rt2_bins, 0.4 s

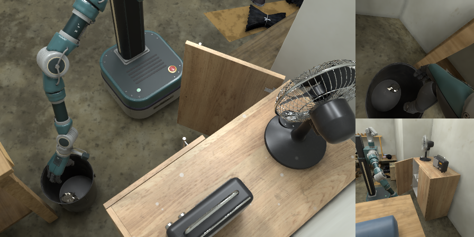R 336 -643 352, -4 6 -100, 33 -94 -7, 76, tips 15 1 124, 21 92 126, 4 92 125, -13 93 122, -28 94 107. Camera 1000 -625 1973, -32 30 -90, 61 79 5

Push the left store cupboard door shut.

0 137 141 149 133 130 139 14 128 120 128 128 133 129 128 136 128 128 136 128 128 134 125
